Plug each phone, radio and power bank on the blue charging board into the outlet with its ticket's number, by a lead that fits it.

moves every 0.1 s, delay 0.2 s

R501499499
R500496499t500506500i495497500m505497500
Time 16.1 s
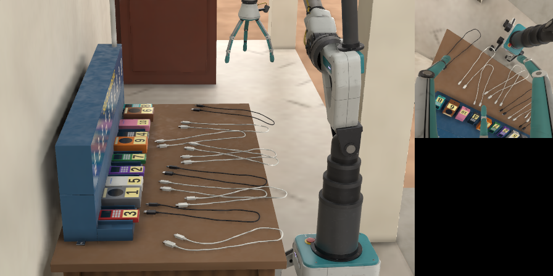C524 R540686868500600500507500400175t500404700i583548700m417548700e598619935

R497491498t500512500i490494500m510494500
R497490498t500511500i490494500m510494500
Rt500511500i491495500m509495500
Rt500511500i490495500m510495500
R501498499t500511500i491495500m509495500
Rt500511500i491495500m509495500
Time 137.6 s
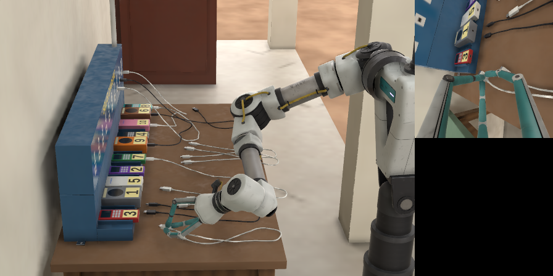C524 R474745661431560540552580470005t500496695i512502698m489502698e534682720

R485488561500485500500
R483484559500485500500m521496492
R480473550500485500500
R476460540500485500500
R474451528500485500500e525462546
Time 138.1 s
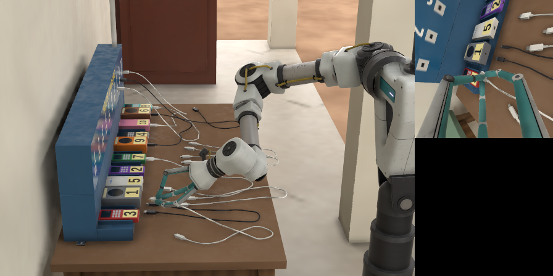C524 R467737686424560524557580482005t500496695i512502698m489502698e541669753

R473447521500485500500e523462538
R468448515500485500500i479496492
R462454512500486500500
R457467508500489500500
R456480504500492500500
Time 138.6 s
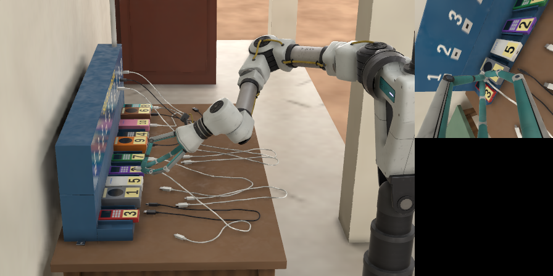C524 R454717698420560506560580496005t500496695i512502698m489502698e551653773

R462491501
R470496499
R483499498i478496492
R493499499500500501500
Rm522496492
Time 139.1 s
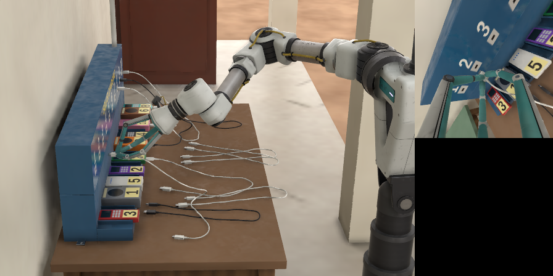C524 R436709700421561497561580503005t500496695i512502698m489502698e550648772

hold
Rm522497492
hold
hold
R502498499
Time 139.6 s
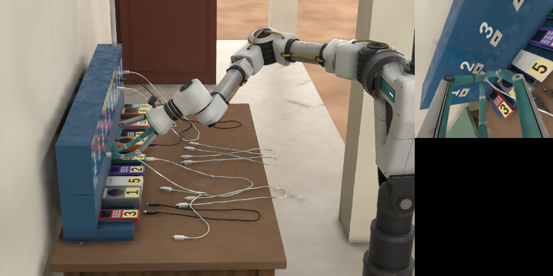C524 R434709700420560497560580503005t500496695i512502698m489502698e549648771

R502498498
Rt500502500
hold
hold
hold
R498499501498500499500
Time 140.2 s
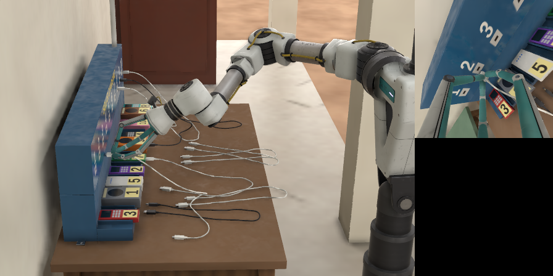C524 R434709700420560497560580503005t500496696i512502698m489503698e549648771

R494500502496500499500
R492500502
R492499500
R494498498
R495497498t500502499
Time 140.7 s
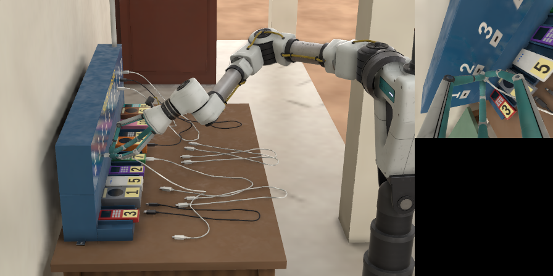C524 R432709701421561495561579500005t500496696i512502698m489503698e549649771

R495498499i478496492
R495498499i478496492m522497492
R496498499i478496492
R497498499
Rm521495492
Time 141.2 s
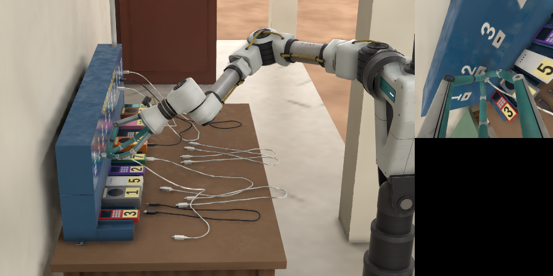C524 R430709700421561495561579500005t500497695i512504698m489504698e548649770

hold
Rt500499501
Rt500501499i474493489m525492489
Rt500503499i472492488m527491488
R497498499500500500500
R495496499500500496500i473492489m526492489
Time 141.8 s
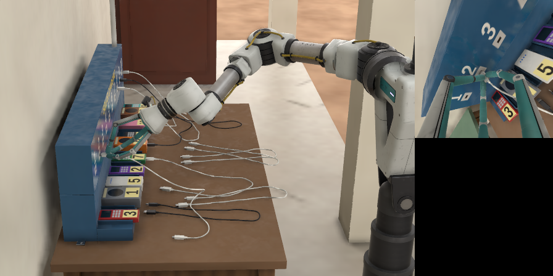C524 R430709700421561495561579500005t500498695i512504698m489504698e548648770

R494495499500500495500e495487494
R495498499500500502500
R498503499500500509500
R497503500500500504500
R494498499500500495500i473493489
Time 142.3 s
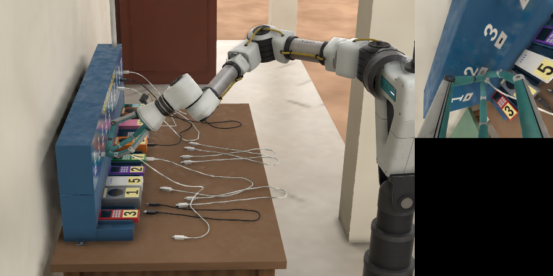C524 R429708700422562495562578500004t500498695i512504698m489504698e547646769

R494496499500500498500
R497500498500500506500
R496501499501500503500t500501500
R494498499501500495500
R494497499500500499500
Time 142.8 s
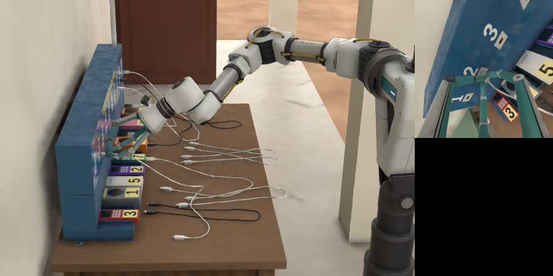C524 R429708700420560495560580500004t500499695i511505698m489505698e548647769

R496501499500500507500m527491489
R498503499500500507500
R497499499500500500500i473492489
R498498499m527492489
R500500499
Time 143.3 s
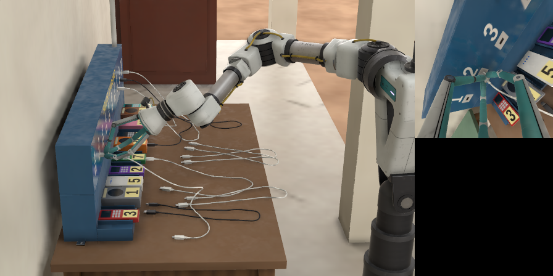C524 R428709700419558495558581500004t500499695i511505698m489505698e548649769

R501501499500500499500
Rm528492488
Ri471492488m529492488
hold
Ri472493488
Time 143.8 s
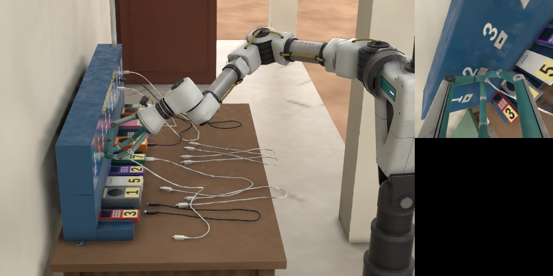C524 R428709700421561495561579499005t500498695i511504698m489504698e548648769

R501499499m528493488
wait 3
R501498499
hold
Rm529493488
hold
Ri474491489m526491489
R501499499t500501500i487497496m513497496
Rt500499500i500501500m500501500
Ri501501500m499501500
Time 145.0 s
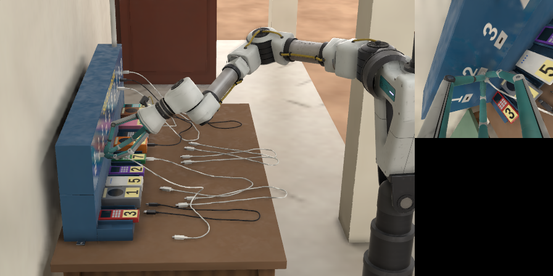C524 R429709700421561495561579500005t500498695i512504698m488504698e548647769

Rt500498500i501501500m499501500
Rt500498500i501501500m499501500
Rt500497500i502502500m498502500
Rt500490502i505504500m495504500
Rt500488503i504504501m496504501
Rt500490503i501502501m499503501
Rt500494502i500501501
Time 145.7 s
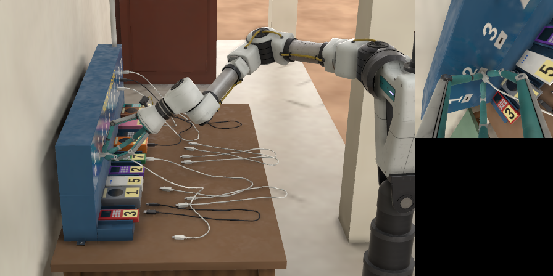C524 R428709700421561495561579500020t500488697i517508698m483508698e548647769

R507495499
R516489500
R530484501
R543483501t500501500
R553491500500501500500t500502499i497499499m502499499
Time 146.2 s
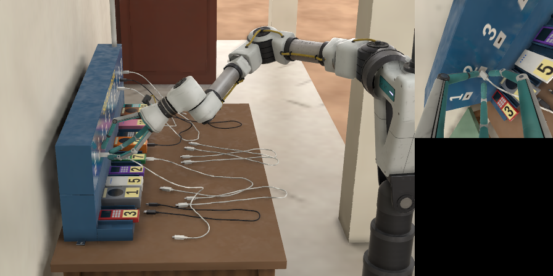C524 R432707700421561495561579500027t500480699i518510699m483510699e549647770

R559502497501503500500t500508498i490495497m509494497
R557519493501504500500t500502500i497499500m502499500
R550535488501505500500t500506498i493496498m507496498e503518501
R542543480501506500500t500496501i504503502m496503502
R538543470501506500500
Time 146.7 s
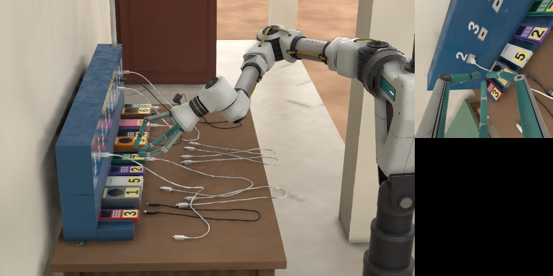C524 R455708700420561498561579498016t500485699i512507698m488507698e557648779

R535535459502506500500m495503502
R533525450502506500500
R530527450501506500500i501500500
R527537457501506500500
R523546469501506500500e485533461
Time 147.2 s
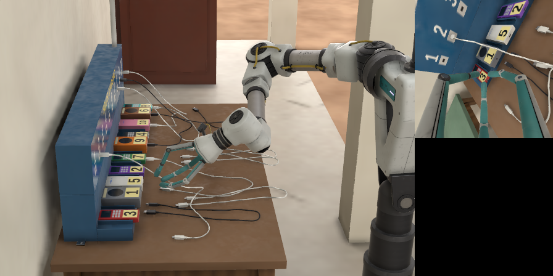C524 R470724685421561506560580494023t500482699i515509700m485509699e548659768

R519548479501505501500e492532469
R514542486501504501500e497527477
R511535491e500522485
R508522494
hold
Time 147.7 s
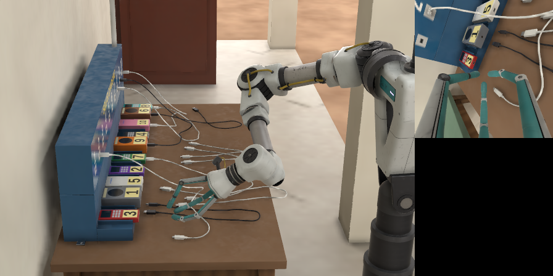C524 R479744673421560513559580490023t500482699i516509700m485509699e541673751

hold
hold
R501499499
R503502495500498500500
R506505490500496500500
R510508486500493500500
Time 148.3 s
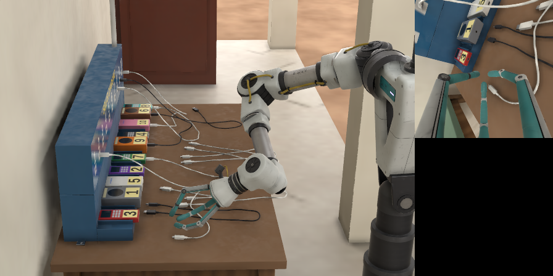C524 R480748672421560513559580490023t500482699i516509700m485509699e541677748

R511510484500492500500
R509514486500494500500
R506516490
R504514494
R503510497
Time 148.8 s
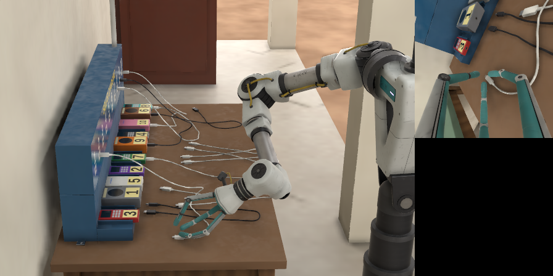C524 R483753666420560506560580496023t500482699i516509700m485509699e542679747

R501505499
R501503500
hold
hold
Rt500502500i498500500m502500500
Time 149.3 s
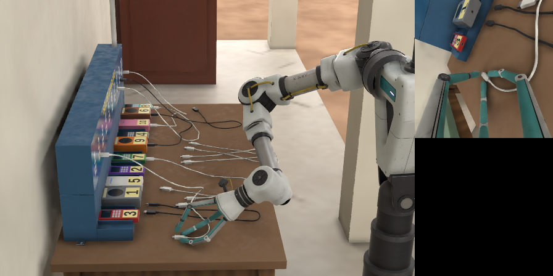C524 R484757665420560506560580496023t500482699i516508699m485508699e542682745

Rt500501500
Rt500506499i492497498m508497498
Rt500511496i486494495m514494495
Rt500513496i484492494m516492494
Rt500508497
Rt500499500i490498497m510498497
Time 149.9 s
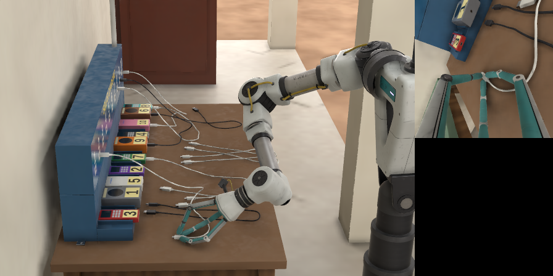C524 R484757666420560506560580496007t500492696i511504698m490503698e542682746

R501500499t500501499i486496495m514496495
R501502499
hold
Rt500502500
hold
